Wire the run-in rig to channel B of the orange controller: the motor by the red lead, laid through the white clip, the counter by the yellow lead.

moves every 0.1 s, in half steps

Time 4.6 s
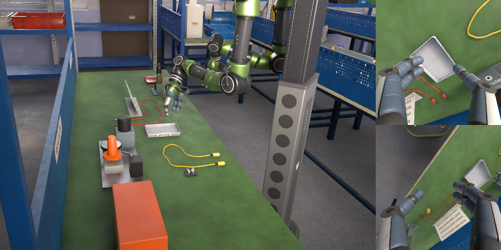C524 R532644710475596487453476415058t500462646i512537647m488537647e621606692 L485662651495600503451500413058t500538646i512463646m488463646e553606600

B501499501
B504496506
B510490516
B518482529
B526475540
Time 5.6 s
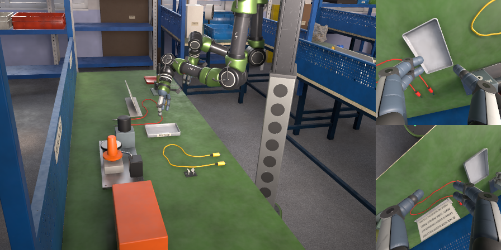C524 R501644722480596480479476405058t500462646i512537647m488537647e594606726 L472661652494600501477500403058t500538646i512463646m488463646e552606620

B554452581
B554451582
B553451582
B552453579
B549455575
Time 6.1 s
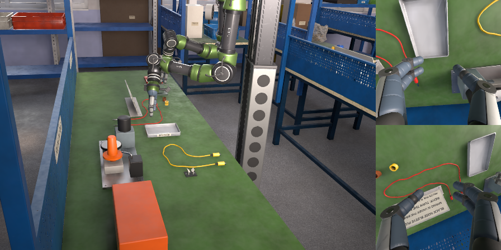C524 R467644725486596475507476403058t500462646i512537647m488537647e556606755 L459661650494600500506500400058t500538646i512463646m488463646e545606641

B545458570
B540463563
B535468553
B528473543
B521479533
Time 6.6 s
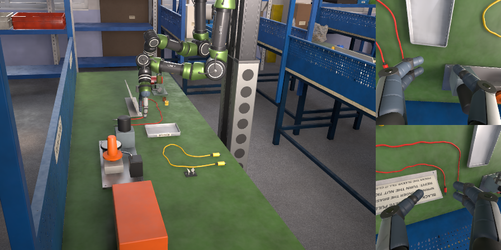C524 R444644721492596473526476406058t500462646i512537647m488537647e523606769 L451662646495600499525500403058t500538646i512463646m488463646e537606655

B513487522
B506494510
hold
hold
hold
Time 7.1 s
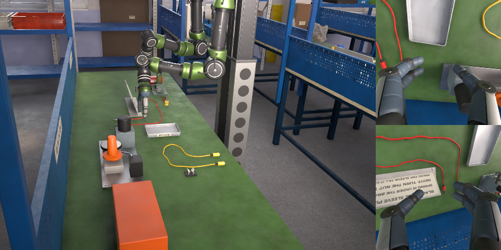C524 R442644719492596473528476407058t500462646i512537647m488537647e517606771 L451661645494600499528500404058t500538646i512463646m488463646e535606657

hold
hold
hold
hold
hold
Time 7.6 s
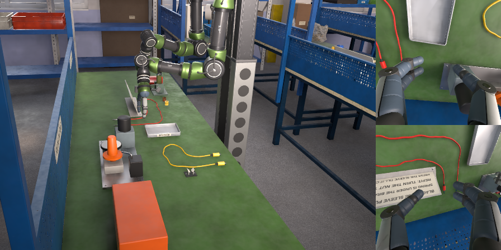C524 R441644720492596473528476407058t500462646i512537647m488537647e516606770 L450662645495600499528500404058t500538646i512463646m488463646e534606657

hold
hold
hold
hold
L489502513
L474506526
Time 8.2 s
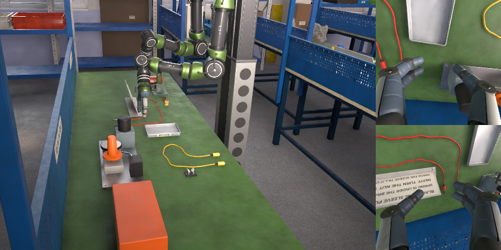C524 R441644719492596473528476407058t500462646i512537647m488537647e516606770 L450662645495600499528500404058t500538646i512463646m488463646e534606657

L448512552
L425520573
L406526592
L397530600
L402538597
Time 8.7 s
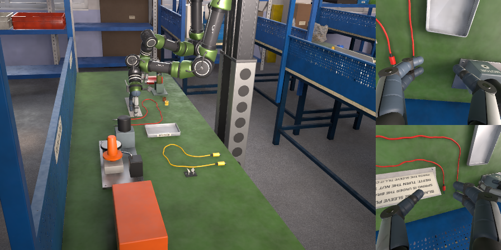C524 R441644719492596473528476407058t500462646i512537647m488537647e516606770 L436666658495600498528500404058t500538646i512463646m488463646e519605660

L412546587500498500500
L429554570
L445558557
L460552541
L474540529
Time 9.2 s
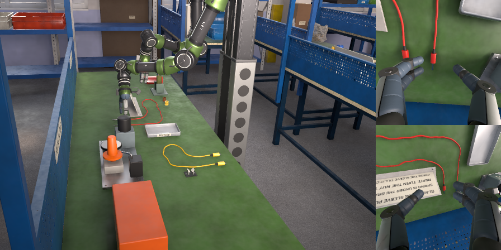C524 R441644720492596473528476407058t500462646i512537647m488537647e516606770 L422676671495600498529499404058t500538646i512463646m488463646e500599667

L484524516
hold
hold
hold
hold
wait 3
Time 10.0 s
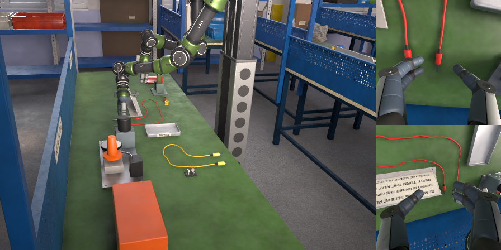C524 R441644720492596473528476407058t500462646i512537647m488537647e516606770 L420679673495600498529500404058t500538646i512463646m488463646e497597669

L500498497
hold
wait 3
L503506500
L503512500500502500500
L503524500
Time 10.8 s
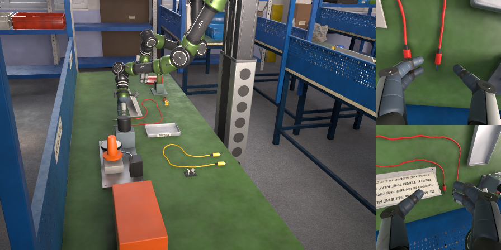C524 R441644720492596473528476407058t500462646i512537647m488537647e516606770 L420680673495600498528500404058t500538646i512463646m488463646e496597669

L503530500
L503530500501502502500
L503526500
hold
L504508499
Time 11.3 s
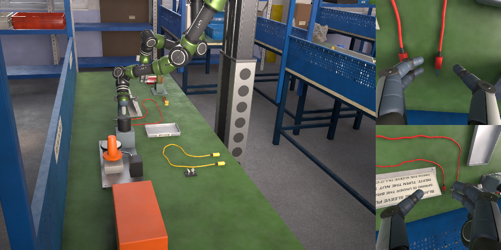C524 R441644720492596473528476407058t500462646i512537647m488537647e516606770 L420685673495600499527500404058t500538646i512463646m488463646e495596669

hold
hold
hold
L503502500t500496500i500504500m500504500
L503506500t500495500i500505500m500505500
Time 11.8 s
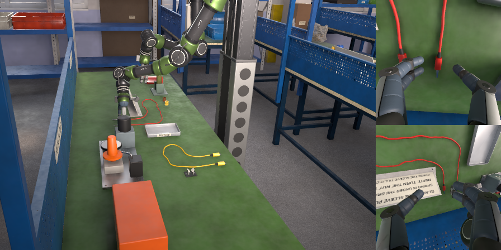C524 R441644720492596473528476407058t500462646i512537647m488537647e516606770 L420686673494600499527500404055t500537646i512464646m488464646e495596669

L502514499t500495500
L500520500499502498500t500495500i500505500m500505500
L500526500t500495500i500505500m500505500
L500526500t500495500i500505500m500505500
L503522500t500495500i500505500m500505500
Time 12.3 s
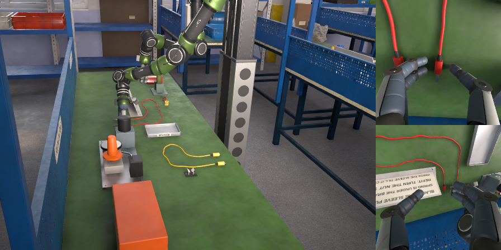C524 R441644720492596473528476407058t500462646i512537647m488537647e516606770 L420690673495600498526500404041t500529646i512471647m488471647e492594670

L503514500t500495500i500505500m500505500
L502508499t500495500i500505500m500505500
L503508498t500495500m500505500
Lt500494500m500505500
Li500504500m500505500
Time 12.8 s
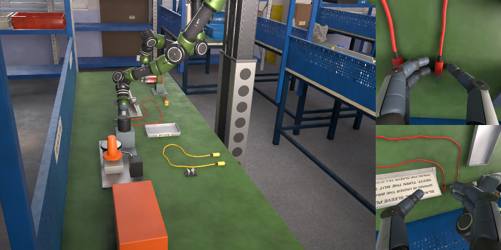C524 R441644720492596473528476407058t500462646i512537647m488537647e516606770 L420690673495600498526499404032t500525646i512474646m488478646e490593671

Lt500494499m500505500
Li500504500m500505500
Lt500494499i500499500m500505500
Lt500495500m500505500
Lm500505500
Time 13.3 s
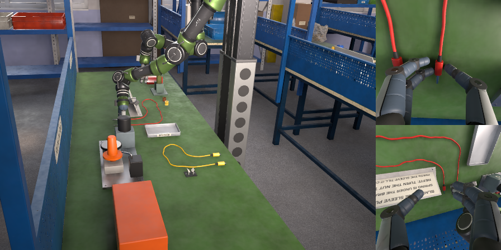C524 R441644720492596473528476407058t500462646i512537647m488537647e516606770 L420690673495600498526499404023t500520645i512475646m488485647e490593671

Lt500496500m500505500
Lt500496500i500498501m500505500
Lt500496500m500505500
Lt500495500m500505500
L504504502t500499500m500501500
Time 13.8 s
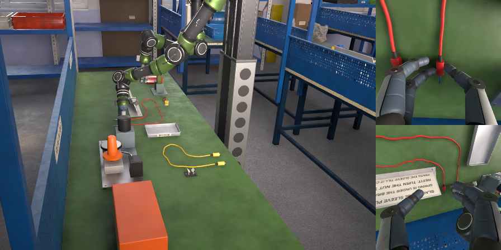C524 R441644719492596473528476407058t500462646i512537647m488537647e516606770 L420690673496600498526499404020t500519646i512474646m488490647e490593671

L504498502t500486494i500510498m500510495
L503484500t500473486i500520494m500520489
L506460498t500466479i500528490m500527484
L505432494t500472483i500521492m500530483
L516408484t500473484i500519492m500534480
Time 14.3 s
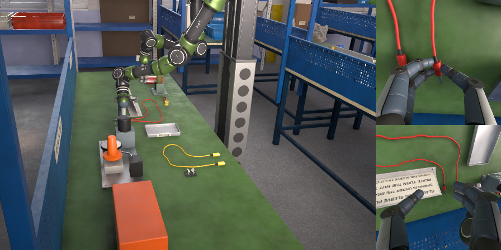C524 R441644720492596473528476407058t500462646i512537647m488537647e516606770 L420685673495600498526499404008t500511642i512483644m488489647e494595669

L526392471501500502500t500474485
L537380459
L546376448i500519492
L552376438
R500500497 L558382429498500501500
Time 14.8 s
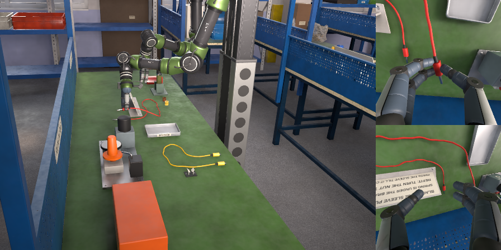C524 R441644719492596473528476407058t500462646i512537647m488537647e516606770 L427662664494600499526500403008t500511642i512484644m488489647e508602664

R492502489503500500500 L564394418
R477504475506500501500 L569406407500500503500
R452508450509502499500 L575416398
R431514427510502497500 L576424392t500474486m500534479
R412520408513502498500 L577428391
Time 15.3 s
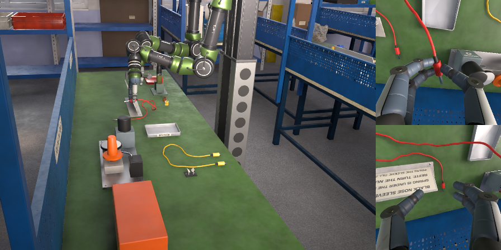C524 R434646712493597477527480406058t500462646i512537647m488537647e509606764 L440645646493600499526501403008t500511642i512484644m488489647e522605658

R405530401519502499500 L576428389497500500500
R406546402528502498500 L574430393
R416564410534502496500 L571432400
R435578429529502496500 L560444418
R454586449522502499500 L546458440
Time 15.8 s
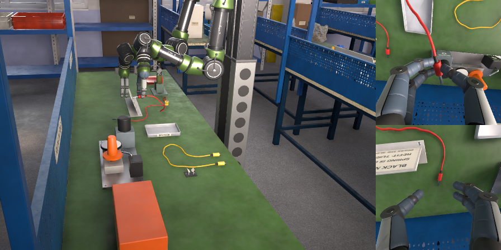C524 R417657695495600495526496404058t500462646i512537647m488537647e487602743 L452633627493600499526501403008t500511642i512484644m488489647e532606657

R476592473 L529476465
R489594488506500501500
R499594498 Lt500479490i500516493m500531481
R501588502 Lt500484494i500512496m500528485
R502574503 L501498502
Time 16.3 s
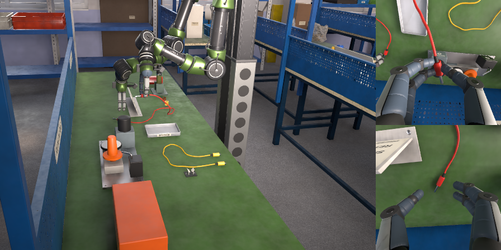C524 R415674693495600499526501403058t500462646i512537647m488537647e481598736 L455631624493600498526500403009t500513643i512484644m488490647e534606657

R501554502 Li500511496
R501532502 Lt500481492i500510496
hold
hold
hold
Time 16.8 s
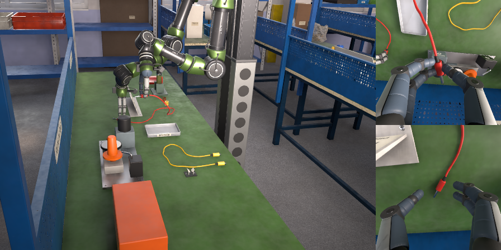C524 R415680693495600499526500403058t500462646i512537647m488537647e480597735 L455631624493600498526500403009t500514644i512485644m488491647e533606657

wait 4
L502498503
hold
hold
R494486509497504500500 L506512505
R486470518496510501500 L512528506
R467440533490518503500 L521558509
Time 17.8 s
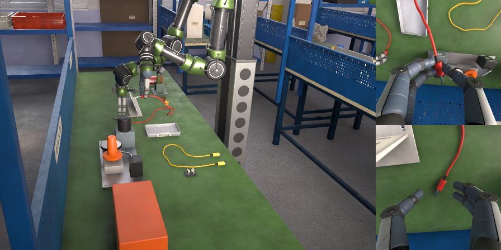C524 R414679694495600498524499403058t500462646i512537647m488537647e480598736 L455632624493600498526500403009t500514644i512485644m488491647e535606657

R454414550486524505500 L528582512
R446392565483530507500 L536604516
R450384578483534507500 L540616518500500500500
R460390595481536508500 L543624519502500499500
R471406614483536510500 L544626518t500477489i500512495m500528483
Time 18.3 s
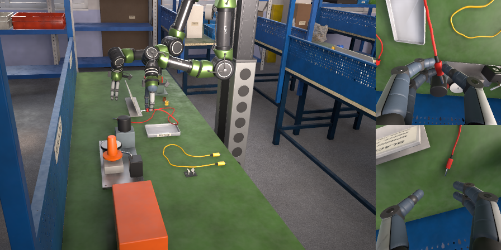C524 R405660705490599489506490401058t500462646i512537647m488537647e481600744 L461651627493600498526500403009t500514644i512485644m488491647e545606659

R479424633483536510500 L543624516t500474486i500514493m500530481
R486440645484536512500 L540616515499502498500t500471484i500517492m500533479
R489448650486536512500 L534594513
R490456645486532512500 L525570511m500533478
R493464621490526510500 L517542507500500500500
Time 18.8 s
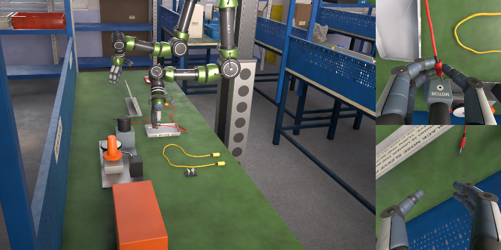C524 R401648731479596482484478404058t500462646i512537647m488537647e489604756 L468672629495600498525500403008t500513644i512486643m488491646e552605659

R493474591493520507500 Lt500476488i500512495m500530482
R497484554 Lt500481492i500508497m500526485
hold
hold
hold
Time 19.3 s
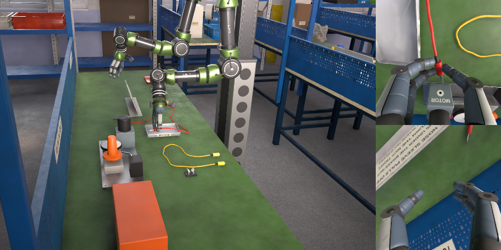C524 R400645742475595481477475406058t500462646i512537647m488537647e491605759 L469675630495600498526500403009t500514645i512486644m488491646e552605659

hold
hold
B499507500
B498519500
B497534500
B496546501
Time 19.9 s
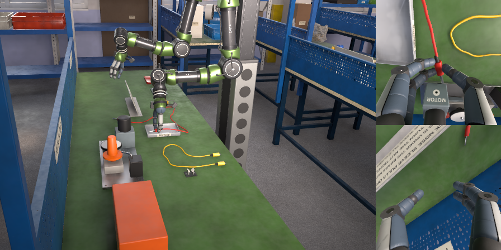C524 R401645738475595480476474406058t500462646i512537647m488537647e494605753 L471674625495600498525499403009t500514645i512486644m488491646e555605653

B495555501
B494561501
B494563500
B494562501
B495556501
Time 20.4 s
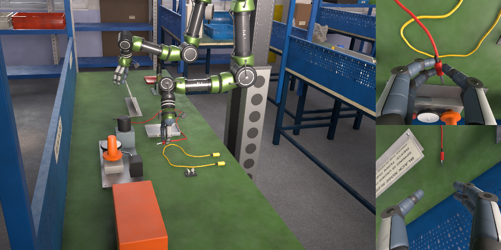C524 R413645707475595481477475406058t500462646i512537647m488537647e504605724 L482675594494600499526500403009t500514645i512486644m488491646e565605624

B495548501
B496537500
B498525500
hold
hold
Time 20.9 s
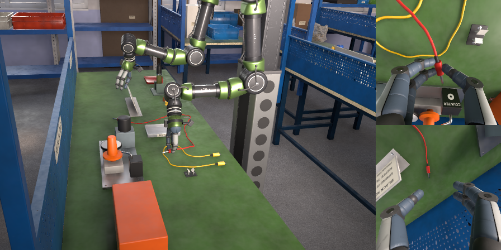C524 R419644690475595481477475406058t500462646i512537647m488537647e510605708 L489675578494600499526500403009t500514645i512486644m488491646e571605608

hold
hold
hold
hold
hold
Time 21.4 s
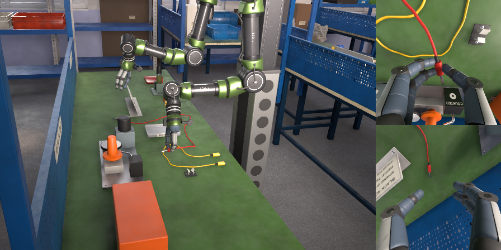C524 R418645692475595481477475406058t500462646i512537647m488537647e510605709 L488674579495600498526500403009t500514645i512486644m488491646e571605609

hold
hold
hold
R500510503502500499500
R500522500505500497500 Lm500527484
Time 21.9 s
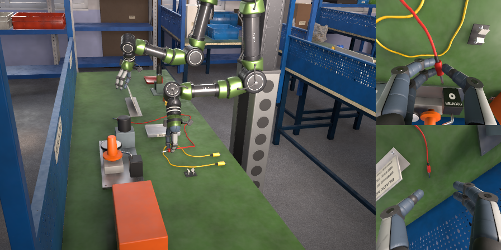C524 R418645691475595481477475406058t500462646i512537647m488537647e510605708 L488675579495600498526500403009t500514645i512486644m488491646e571605609

R496546498507502493500
R492566496511502488500
R489584498514502485500
R486594498516502484500
R489598498517502483500
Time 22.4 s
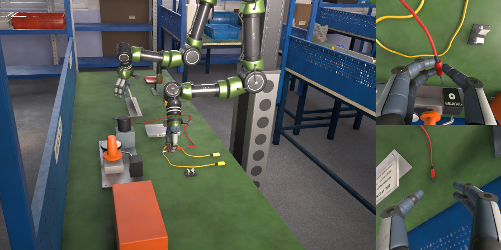C524 R417657691482598488474483405058t500462646i512537647m488537647e505603706 L488675579495600498526500403009t500514645i512486644m488491646e571605609

R488600496517502483500
R489598498517502483500
R489592498516502484500
R492574499514502488500
R494556499509502491500
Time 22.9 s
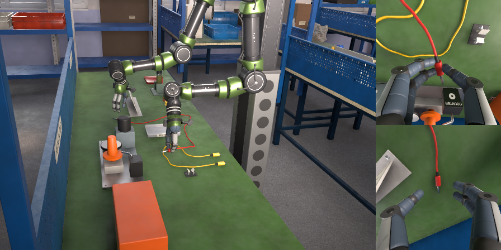C524 R414674691492600498472496404058t500462646i512537647m488537647e493599702 L488675579495600498526500403009t500514645i512486644m488491646e571605609

R497532500
R500516500503500498500
hold
hold
hold
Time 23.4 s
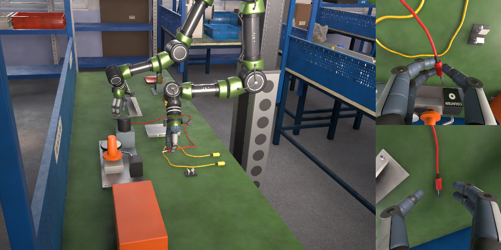C524 R414680691495600502472500404058t500462646i512537647m488537647e489597700 L488675579495600498526500403009t500514645i512486644m488491646e571605609

hold
R501504502t500504500i500496500m500496500
R503512500498502501500t500505500i500495500m500495500
R503524500498504501500t500505500
R502536499498506501500t500505500i500495500m500495500
R502542499t500505500i500495500m500495500
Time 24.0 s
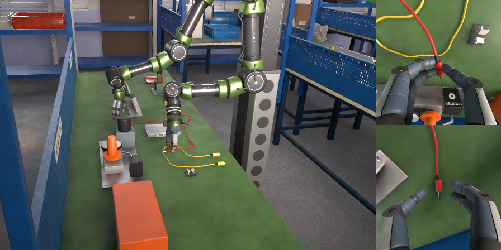C524 R414683691495600501470500405048t500467646i512532647m488532647e488597700 L488675579495600498526500403009t500514645i512486644m488491646e571605609

R502544499500504500500t500505500i500495500m500495500
R502538499t500505500i500495500m500495500
R503532500500502500500t500506500i500495500m500495500
R503522500t500506500i500495500m500495500
Rt500506500i500495500m500495500
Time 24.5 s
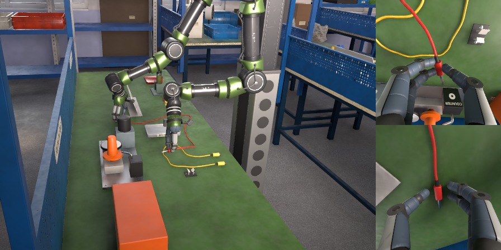C524 R413690690495600501468500405034t500474646i512525647m488525647e483594698 L488675579495600498526500403009t500514645i512486644m488491646e571605609

R503508500t500506500i500495500m500495500
Ri500495500m500495500
Rt500506500i500495500m500495500
Rt500506500i500495500m500495500
Rt500506499i500495500m500495500
